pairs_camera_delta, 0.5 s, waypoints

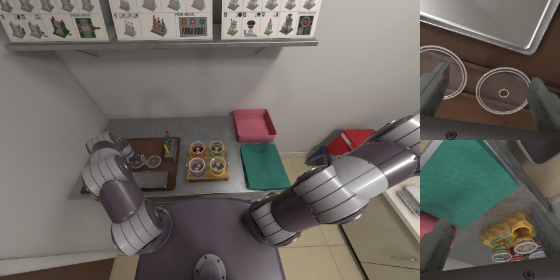R 457 151 657, -32 41 86, -49 70 -52, 94. L -480 156 929, 1 59 81, -99 13 -9, 94. Base. Camera 928, 0 -59 -81

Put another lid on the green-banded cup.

R: position x=+0 y=+0 z=+0 | L: position x=-38 y=+11 z=+16 rotation rx=+0.3 ry=-0.6 rz=+0.3 grip=+1 | base forward=+0 left=+0 turn_left=+0.0
